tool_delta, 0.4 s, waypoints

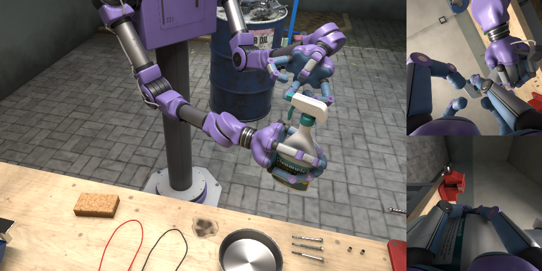R 292 533 534, 84 -2 -53, -39 -71 -59, 9, tips 0 -19 175, 5 -3 174, -3 9 175, -17 2 173. L 221 414 663, -56 21 -80, -18 91 37, 14, tips 0 -1 178, 35 0 132, 0 -34 132, -34 0 132. Camera 712, 0 64 77, 100 0 0

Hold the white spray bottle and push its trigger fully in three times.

R455549434502501500491t500515492i478503483m503477483r520498488 L504496482500501500501t500501500i500500500m500500500r500500500
